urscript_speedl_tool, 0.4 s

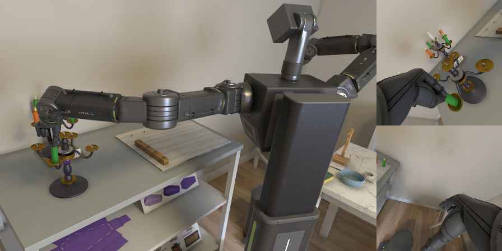R 557 358 1461, 0 100 0, -24 0 97, 81, tips 13 -10 103, 18 89 104, 3 90 105, -11 90 102, -24 88 86. L -392 478 826, 0 100 0, 63 0 -78, 0, tips 12 -36 104, 19 -41 105, 4 -42 104, -8 -35 47, -18 -35 43. Base. Camera 1543, 4 42 91, 100 -9 0

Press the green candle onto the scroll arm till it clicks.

speedl(in_tool([-0.001, 0.000, 0.000, 0.00, 0.00, 0.00]), a=5) # right
rq_move(0) # right
set_thumb([0.000, 0.000, 0.000]) # right
set_index([0.000, 0.000, 0.000]) # right
set_middle([0.000, 0.000, 0.000]) # right
set_ring([0.000, 0.000, 0.000]) # right
set_little([0.000, 0.000, 0.000]) # right
speedl(in_tool([-0.012, -0.007, -0.005, 0.00, 0.00, 0.00]), a=5) # left
rq_move(210) # left
set_thumb([-0.002, 0.049, 0.008]) # left
set_index([0.005, -0.046, 0.007]) # left
set_middle([0.002, -0.040, 0.006]) # left
set_ring([0.000, 0.002, 0.011]) # left
set_little([0.000, 0.004, 0.010]) # left
set_base([0.000, 0.000, 0.000])
